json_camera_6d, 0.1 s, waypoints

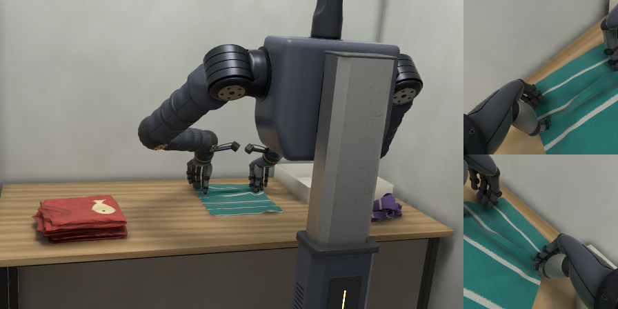R 83 120 1981, -12 96 25, -39 -27 88, 0, tips 16 40 125, 22 53 126, 3 51 125, -13 47 122, -27 49 109. L -98 114 1937, -3 96 28, 25 28 -93, 41, tips 15 -19 124, 21 -75 126, 4 -74 125, -12 -75 122, -27 -76 109. Base. Camera 610, 7 -97 -24
{"right": {"position": [0.083, 0.120, 1.981], "rotation": [-0.913, -0.006, -0.408, -0.391, -0.274, 0.878], "gripper": 0.000, "thumb": [0.016, 0.040, 0.125], "index": [0.022, 0.053, 0.126], "middle": [0.003, 0.051, 0.125], "ring": [-0.013, 0.047, 0.122], "little": [-0.027, 0.049, 0.109]}, "left": {"position": [-0.098, 0.114, 1.937], "rotation": [0.969, -0.041, 0.244, 0.245, 0.283, -0.927], "gripper": 0.041, "thumb": [0.015, -0.019, 0.124], "index": [0.021, -0.075, 0.126], "middle": [0.004, -0.074, 0.125], "ring": [-0.012, -0.075, 0.122], "little": [-0.027, -0.076, 0.109]}, "base": [0.000, 0.000, 0.000]}

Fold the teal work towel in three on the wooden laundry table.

{"right": {"position": [0.082, 0.122, 1.982], "rotation": [-0.913, -0.005, -0.408, -0.391, -0.274, 0.879], "gripper": 0.000, "thumb": [0.016, 0.057, 0.119], "index": [0.020, 0.043, 0.123], "middle": [0.004, 0.047, 0.123], "ring": [-0.013, 0.046, 0.122], "little": [-0.028, 0.049, 0.109]}, "left": {"position": [-0.098, 0.119, 1.937], "rotation": [0.969, -0.042, 0.245, 0.246, 0.282, -0.927], "gripper": 0.041, "thumb": [0.014, -0.018, 0.124], "index": [0.021, -0.075, 0.126], "middle": [0.004, -0.074, 0.126], "ring": [-0.012, -0.075, 0.122], "little": [-0.027, -0.077, 0.109]}, "base": [0.000, 0.000, 0.000]}
